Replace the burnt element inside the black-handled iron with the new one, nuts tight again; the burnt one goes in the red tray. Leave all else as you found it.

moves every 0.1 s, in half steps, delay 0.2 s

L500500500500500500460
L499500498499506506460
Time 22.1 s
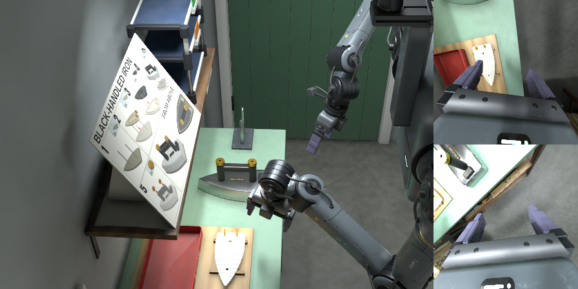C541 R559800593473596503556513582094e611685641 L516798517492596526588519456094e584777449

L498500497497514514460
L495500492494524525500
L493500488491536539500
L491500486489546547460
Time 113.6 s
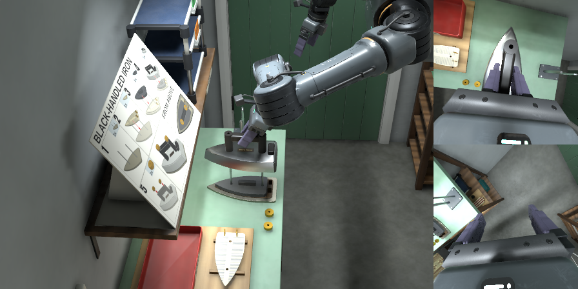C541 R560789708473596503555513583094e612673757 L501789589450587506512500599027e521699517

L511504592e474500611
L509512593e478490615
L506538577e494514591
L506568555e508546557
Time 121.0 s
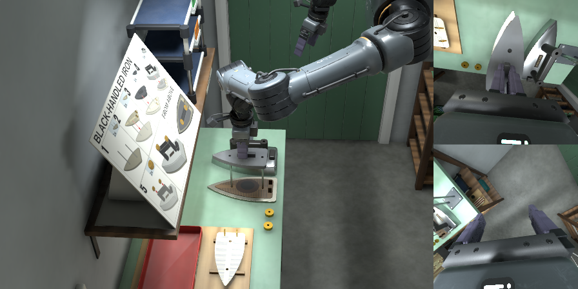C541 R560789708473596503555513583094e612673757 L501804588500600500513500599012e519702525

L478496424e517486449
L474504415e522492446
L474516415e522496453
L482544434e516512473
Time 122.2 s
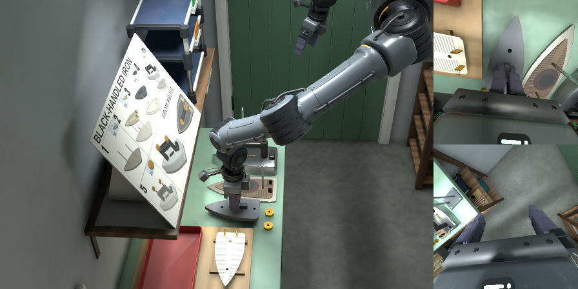C541 R560789708473596503555513583094e612673757 L493834561500600500513500599012e526713517

L499510498500500500523e499504506
hold
hold
hold
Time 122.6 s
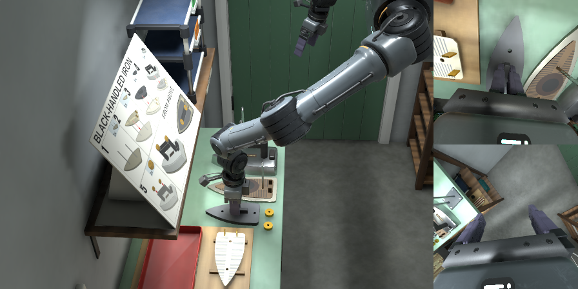C541 R560789708473596503555513583094e612673757 L493838561500600500513500599012e526716519

hold
L503502501
hold
hold
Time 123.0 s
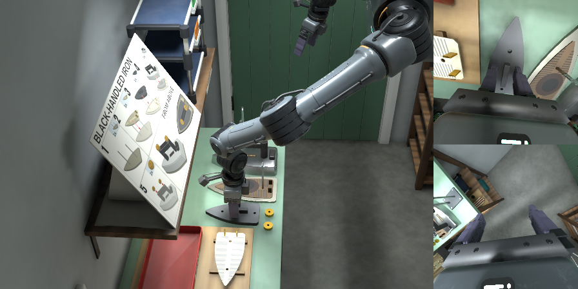C541 R560789708473596503555513583094e612673757 L493837561500600500513500599035e526716519

L500500500
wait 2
L500484500
L503468501501500502521
L522460501502500511500
L549460502501500521500
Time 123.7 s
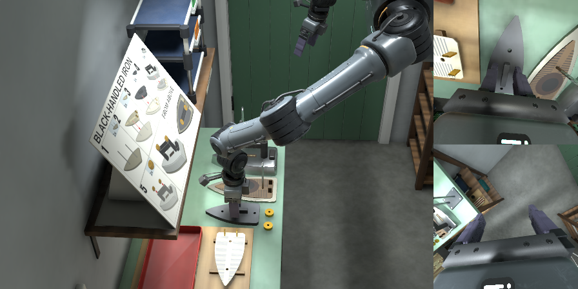C541 R560789708473596503555513583094e612673757 L493836561500600500513500599035e526715519

L576466504502500529500
L588474508505500537500
L595478516507500541500
L593478524507500541500
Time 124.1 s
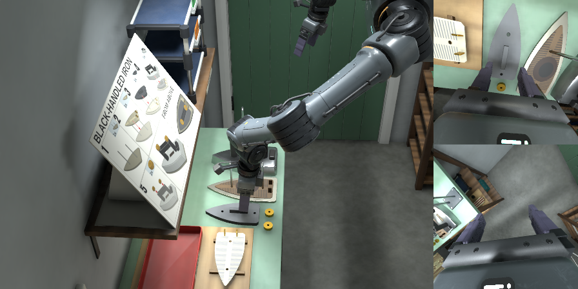C541 R560789708473596503555513583094e612673757 L503828562486599501513501599056e531711506

L577484546506500536500
L560494569504500533500
L538500578503500527500e471544566
L522502572502500518500
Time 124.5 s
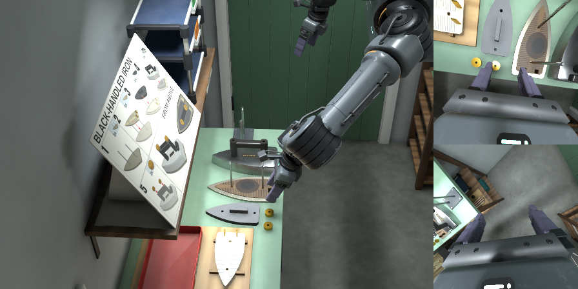C541 R560789708473596503555513583094e612673757 L522823568458590506513500599056e539714497

L510502550503498512500
L504502533503500508500
L502500518500500504500
L502500506
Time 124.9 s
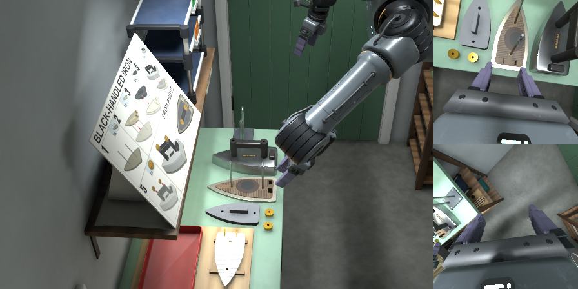C541 R560789708473596503555513583094e612673757 L528823582445583507512500599056e533722512

hold
hold
hold
L490516499
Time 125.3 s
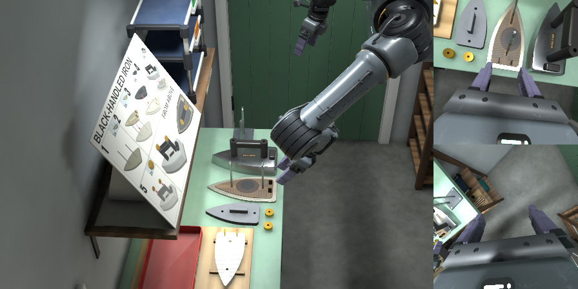C541 R560789708473596503555513583094e612673757 L529823584443582507512500599056e532723515

L479532501
L472544504
L465550505
L472540501
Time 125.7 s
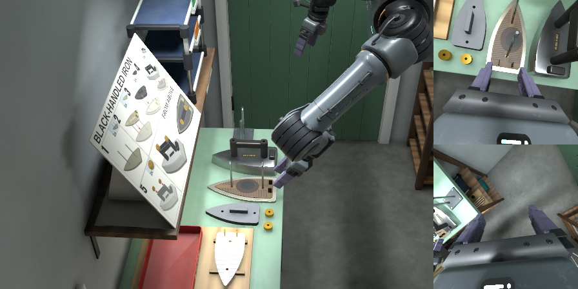C541 R560789708473596503555513583094e612673757 L526828585443582507512500599056e532725516

L482524502
L493510500
L498502501
L500500500
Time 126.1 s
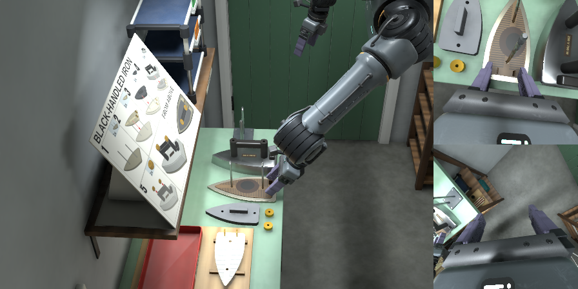C541 R560789708473596503555513583094e612673757 L520836585443582507512500599056e534729518

L500500500500500500496
hold
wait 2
L500500500500500500496
hold
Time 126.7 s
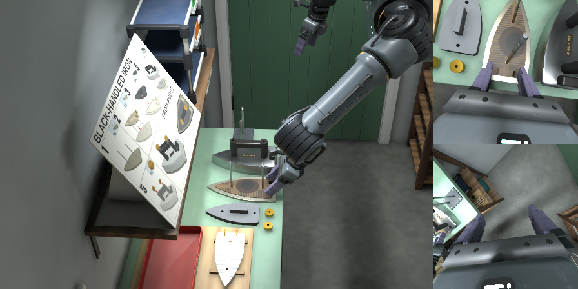C541 R560789708473596503555513583094e612673757 L520836585443582507512500599052e534729518

L500500500500500500496
hold
L500500500500500500496
hold
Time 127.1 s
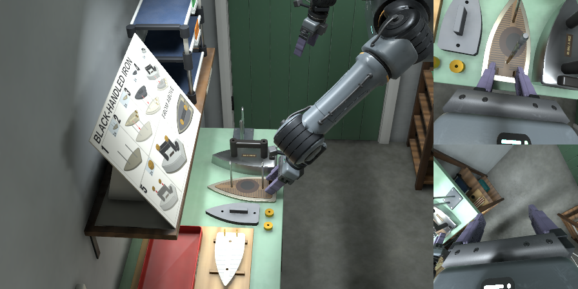C541 R560789708473596503555513583094e612673757 L520836585443582507512500599044e534729518

L500500500500500500496
hold
hold
hold
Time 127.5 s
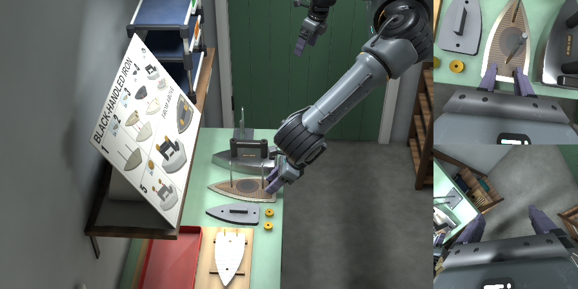C541 R560789708473596503555513583094e612673757 L520836585443582507512500599038e534729518

L500486500500500500496
L500468500
L498446501
L500430500
L500418500
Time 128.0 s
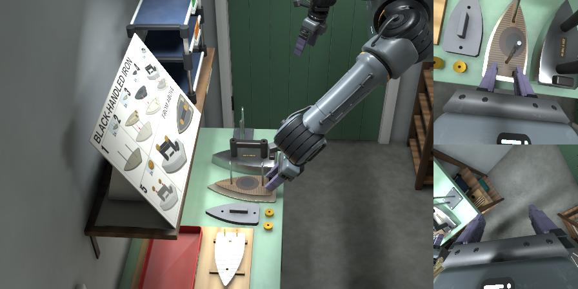C541 R560789708473596503555513583094e612673757 L520831585443582507512500599038e534727516

L500410500
L498408501500500500500
L498414497
L489434471500496500500e549500447
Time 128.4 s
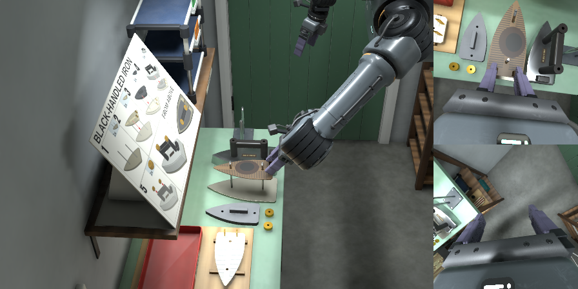C541 R560789708473596503555513583094e612673757 L520813585443582507512500599038e537722506

L476458444501492502500e533472448
L462486418500486504500e520448449
L456514397498478504500e516446454
L446526392497464507500e517470470
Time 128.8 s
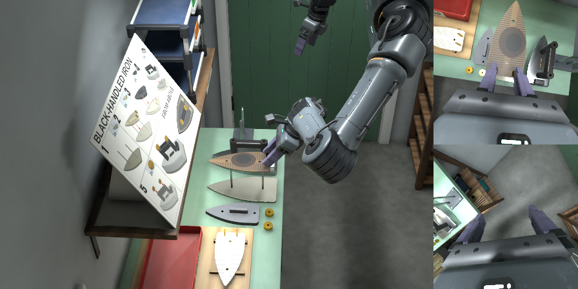C541 R560789708473596503555513583094e612673757 L517800577443582505508500600038e548721493

L439534396496452509500e522506486
L439538399495444510500
L437538400495442510500
L435540401494440513500
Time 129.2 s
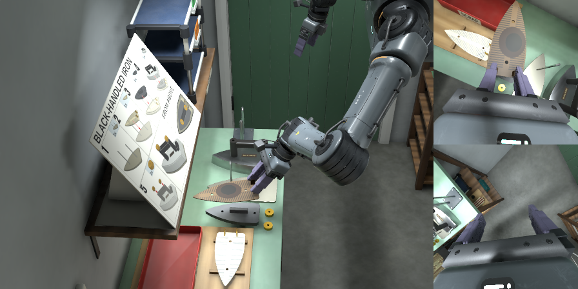C541 R560789708473596503555513583094e612673757 L505807553440579485478502598038e552716486

L436538403494440513500
L444536412495446510500
L455530425495454508500
L469520447497468507500
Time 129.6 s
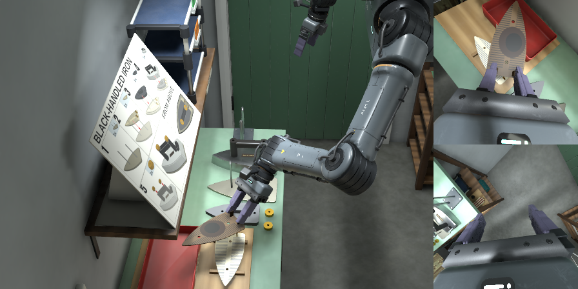C541 R560789708473596503555513583094e612673757 L491815532447573456438502578038e558727489

L481512470498480504500
L491506486499490503500
hold
hold
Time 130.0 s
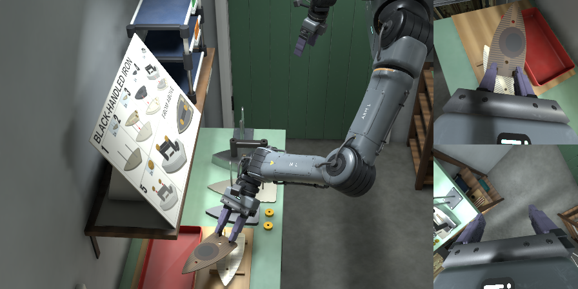C541 R560789708473596503555513583094e612673757 L485820521455570444422500563038e560735494

hold
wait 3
L499498503498500501500
hold
L498500501
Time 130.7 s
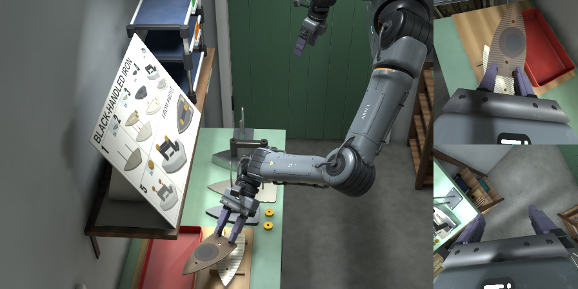C541 R560789708473596503555513583094e612673757 L485820521455570444422500562038e560735495

hold
hold
L484500501500498500500
L464502504502496499500
L440506507502492499500
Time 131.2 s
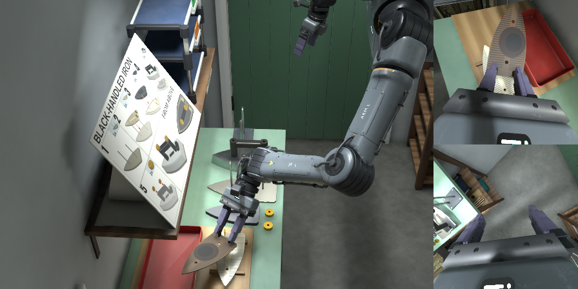C541 R560789708473596503555513583094e612673757 L485820521455569444422500562038e559735495

L420510508502488499500
L404510509503486498500
L399510509503486498500
L410512507503488498500
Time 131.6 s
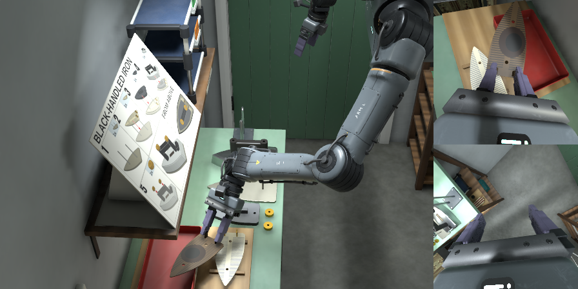C541 R560789708473596503555513583094e612673757 L473821522459570442418500558038e553739504

L427516508506492498500
L457530503511496495500
L484542501516498492500
L499544498516498492500
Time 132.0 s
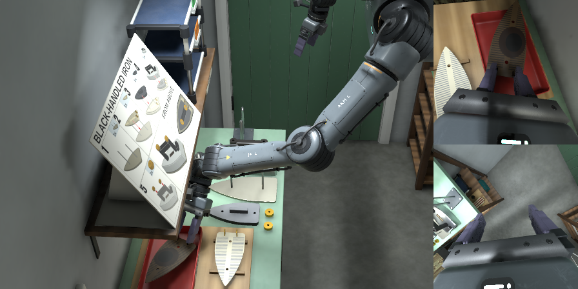C541 R560789708473596503555513583094e612673757 L453825524467574441413500550038e540739522

L500534500513500494500
L498522501
L500512500502500499510
hold
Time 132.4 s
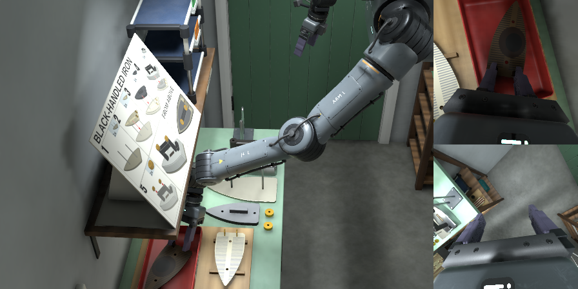C541 R560789708473596503555513583094e612673757 L451833524472582450413500549038e537739530

L500502500
hold
hold
hold
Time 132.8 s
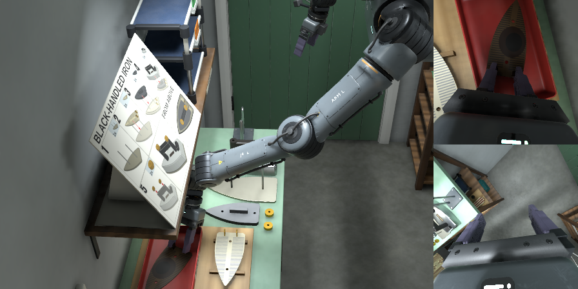C541 R560789708473596503555513583094e612673757 L451835524472582450413500549038e537739531

hold
hold
L501482502495500503500
L505462504489500505508
L516444511484496508500
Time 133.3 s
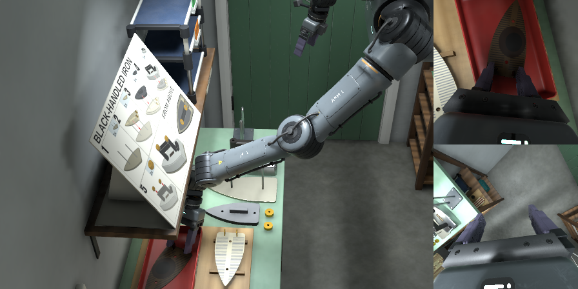C541 R560789708473596503555513583094e612673757 L451834524472582450413500549048e537739531

L532436520485492510500
L565456535495482503500
L594484544508472497500
L607498553513468494500
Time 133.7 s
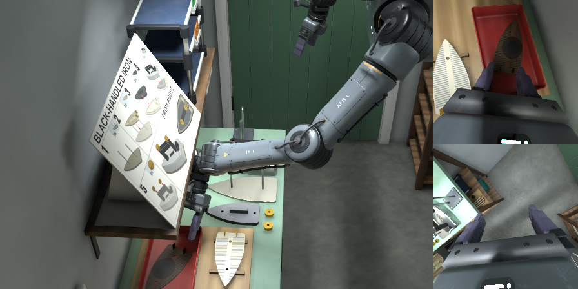C541 R560789708473596503555513583094e612673757 L456822528470575441411499545054e541740523

L606498551513466494500
L594498544511470495500
L582500536510474496500
L559500526508482497500
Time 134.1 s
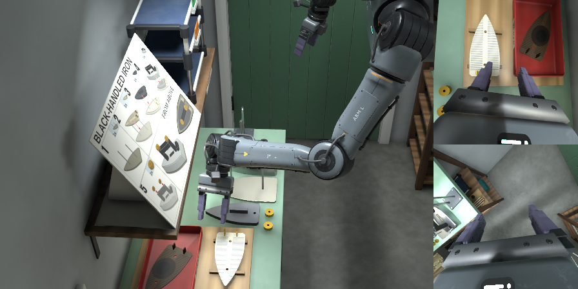C541 R560789708473596503555513583094e612673757 L479821539486581443403499523056e555752524

L534500516505488497500
L514500508
hold
hold
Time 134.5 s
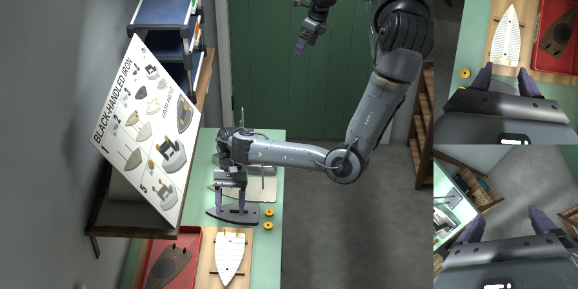C541 R560789708473596503555513583094e612673757 L490821544494584446401500511056e566759528

hold
hold
L501516490
L502532480
L500546469
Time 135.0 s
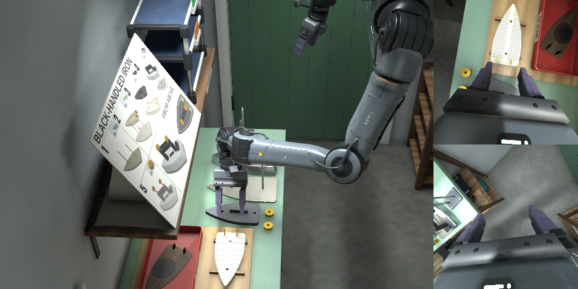C541 R560789708473596503555513583094e612673757 L490821544494584446401500511056e566759528

L499552468
L497540473
L498524482
L499512491
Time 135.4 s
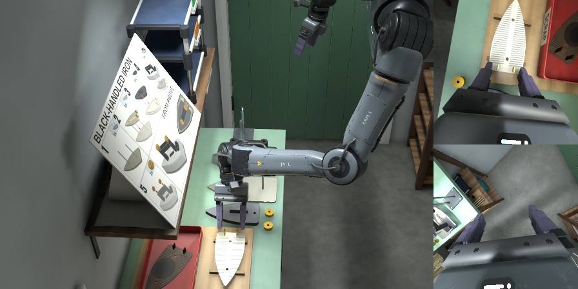C541 R560789708473596503555513583094e612673757 L490831537494584446401501511056e564757525

hold
hold
L499500503500500500494
hold
hold
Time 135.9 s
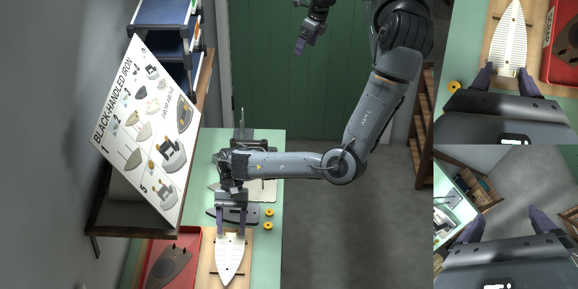C541 R560789708473596503555513583094e612673757 L489833536494584446401500511056e563756524

hold
L500500500501500502494
hold
L502500499500500500494
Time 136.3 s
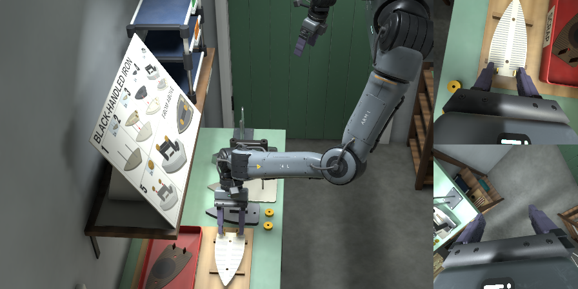C541 R560789708473596503555513583094e612673757 L489833536494584446401500511045e563756524

hold
L500500500500500500494
hold
hold
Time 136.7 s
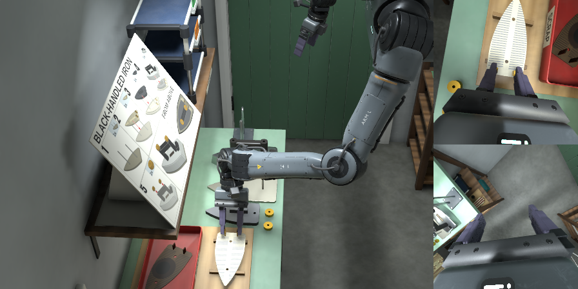C541 R560789708473596503555513583094e612673757 L490833536494584446401500511039e564756523

hold
L500486500
L502470503500502500500
L509460514498516501500
L519460526496534500500
L528468541494554502500
